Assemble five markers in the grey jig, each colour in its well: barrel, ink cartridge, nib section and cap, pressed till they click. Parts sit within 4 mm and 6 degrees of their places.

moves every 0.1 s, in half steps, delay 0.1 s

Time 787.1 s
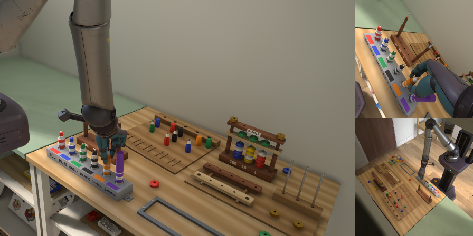C525 R460628444500600502508498600020t515530624i524565626m505565625r490543556l478542551e461494388

Rt500497500m501501500r500498507l501498506
R498496501t500496500i500503500m501502500l500499504
R498476501i500503500m500503500r500500504
R498448501r500500502l500500502
R508422516500510500500r500500502
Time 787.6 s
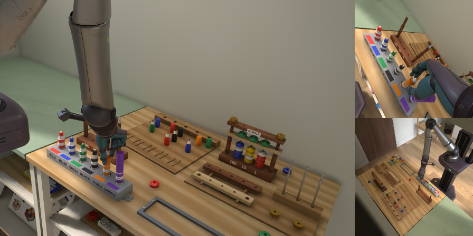C525 R460627445500600502508498600031t515524624i524570626m506570625r490541564l478540557e459491387

R524408535500524500500
R542420565500536500500r500500502l501500501
R559442590498544501500
R570466606500548500500
R576484614500548500500
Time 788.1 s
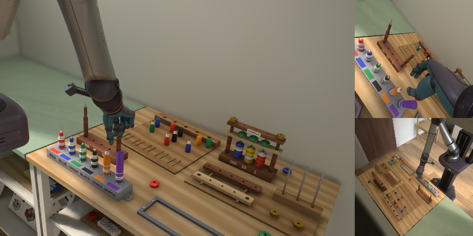C525 R467612455500600501527499596033t515523624i524571626m506571625r490541566l479539559e448480396

R577496616500548500500
R578506616500548500500
R578512614500550500500
R578518614499550498500
R577524612499550498500
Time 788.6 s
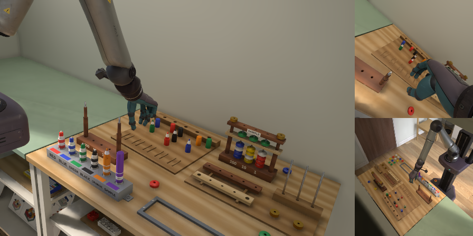C525 R483613477499600501557500582033t515523624i524571626m506571625r490541566l479540559e445483425

R577530612499550498500
R577534610499548498500
R577540610499548498500
R574544608499548498500
R574550607499550498500
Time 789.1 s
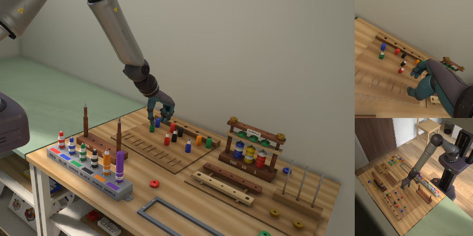C525 R498619500499600501581501558033t515523624i524571626m506571625r490541566l479540559e437496455

R568554600499548496500
R562558591499544496500
R548554570499536496500
R533548547499526498500
R519534524499516498500
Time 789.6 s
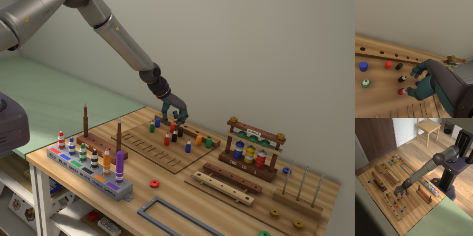C525 R510630518500600500595500531033t515523624i524571626m506571625r490541566l479540559e427520476

hold
hold
hold
hold
hold
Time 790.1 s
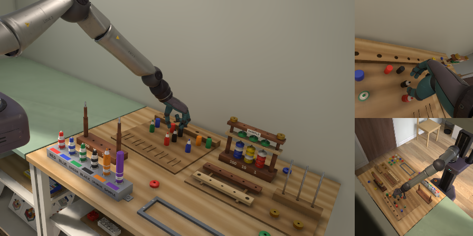C525 R512633521500600500596500527033t515523624i524571626m506571625r490541566l479540559e426525478

hold
hold
R503498495
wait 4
R501510498
R502524499499502502500
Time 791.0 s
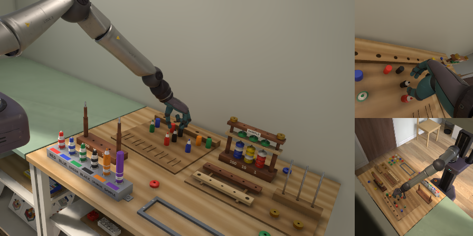C525 R512633520500600500596500527033t515523624i524571626m506571625r490541566l479540559e427525478

R502544499
R501558498t500504500i500494500m500495500
R501556496500500500500
R501546496t500504500i500494500m500495500
R499526498t500503500i500496499m500496500
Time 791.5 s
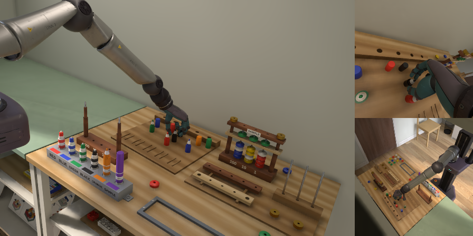C525 R513643520499600499597501526024t515527624i524565626m506566625r490541566l479540559e428533479

Rt500503500m500497500
Rt500499500i500499500m501500500
Rt501507498i499496499m500497498r500500499
Rt500504500i500498500m500497500
Rt500500501i500501500
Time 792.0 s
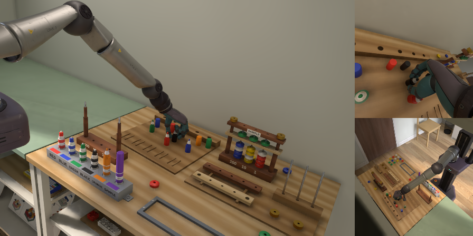C525 R513645520500600500597501526017t515530624i523562625m506562624r490541566l479539559e428534479

Rt501512497i499493498m500495498r500500499l500500499
Rt503527489i498486495m499489494r500500497l500500497
Ri498487495
R499494498t502521492i498488496m500491496r500500497
R498468494t502519493m500492497r500500497l501501498
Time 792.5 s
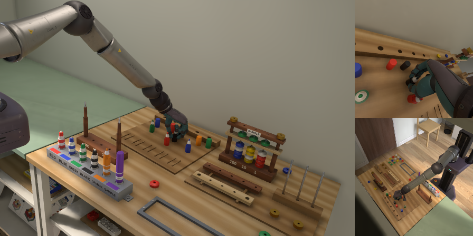C525 R513645520500600499597501526013t515533623i524562625m506560624r490541563l479540556e428534479

R493438489500502500500t502518494l501501498
R479406477500504500500t502517494i498488496m500493497r500500497l501501498
R463390460500506500500t501515495i498489497m500493498l500500498
R445388442500506500500t501514496i498490497m500494498r500501497l500500498
R433394427500506500500l500500498
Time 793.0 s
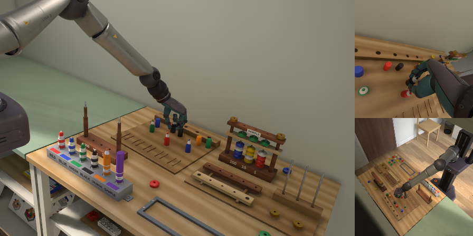C525 R508629515500600500597500524013t515532624i524561625m506560624r490541559l479541553e422518477

R422406415500506500500t501515495r500501498l500501498
R416416409500506500500r500501498
R412426403500506500500
R409436400500506500500t501513496i499491497m500495498r500501499
R407444399500506500500
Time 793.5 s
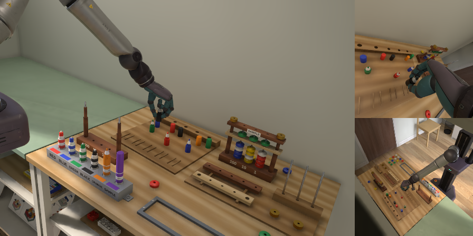C525 R492612498501600500598499520013t515532624i523561625m506560624r490542556l478541551e407497469

R404454395500508500500
R401466394
R399476392498508501500i499492497
R399492392t501512496
R399506392498506501500
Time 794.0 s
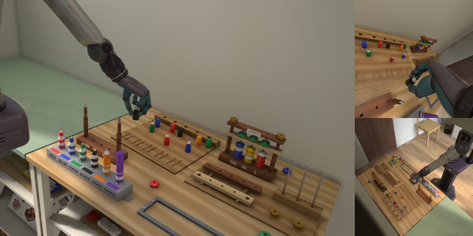C525 R472605478501600500599499515014t515532624i524561625m507560624r490542556l478542551e390485459

R403524393500506500500
R406540397500506500500t501510497i498494498m499497498
R415558405500508500500t501511497i498493498m499496498e466526521
R423568415t501512496e478544541
R443566432500506500500t502514496i499492498m500495498
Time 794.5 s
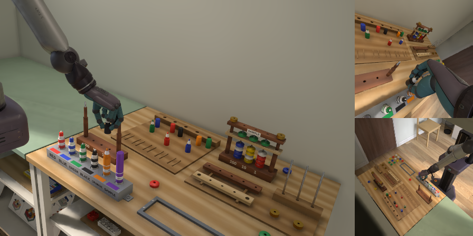C525 R453613459501600500599499511014t515532624i523561625m506560624r490542556l478542551e381487460

R458554451
R476536471t501514496i499491497
hold
Rt501513496
hold
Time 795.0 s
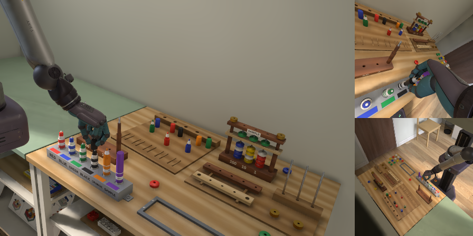C525 R448621453501600500600499509013t515532624i524561625m506560624r490542556l478542551e380494466

Rt501512497i498492498
Rm500496499
R501498498
Rt501511497i499493498
R503504495506500500500t501509498m500497499
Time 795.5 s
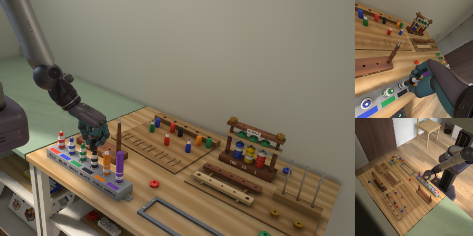C525 R448621453501600500600499509014t515532624i524561626m506560625r490542556l478542551e381493466

R505510495511500501500t501508498i499494498m500498499
R505520495511500501500t501507498i499495498
R503528497t501506498m500499499
R499530498i499496499r499500501l500500501
R499530498502500499500t501508498i499495499m500498499
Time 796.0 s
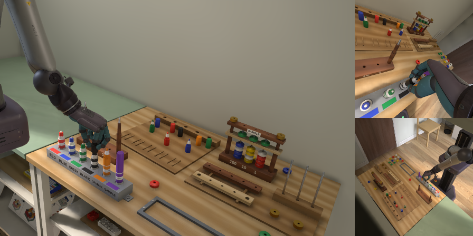C525 R448625453501600505600499509015t515531624i524561625m506561624r490542556l478542551e387497469

R499526498t502516495i499491497m500494498r500500502
R501524496t503524491i498486495m500490496r500500501
R501522496r500500499
R501520496m499490496l501500499
R499516498t503524491i497485495r500501499
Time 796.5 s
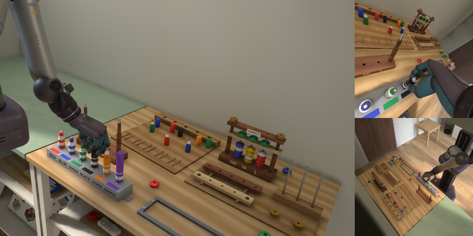C525 R449629452501600506600498509012t515533624i524561625m507559624r490542557l478541552e389502473

Rt503526489i497484494m499489495r500501499l500500499
R500502500t503529488m500488495
R500492500
R500490500
R499490498t503527489
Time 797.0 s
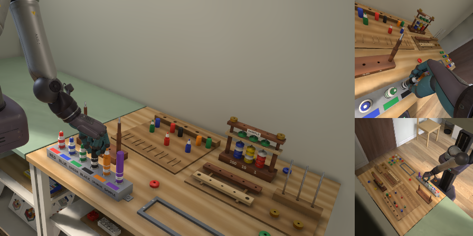C525 R448628453501600506600498509012t515533624i524561625m507559624r490543556l478541551e389501473

Rt503522491i498487495m499490495
Rt502514495i499491497m499494497r500500499
Rt502513496
Rt502513496i498492498m499495498
hold
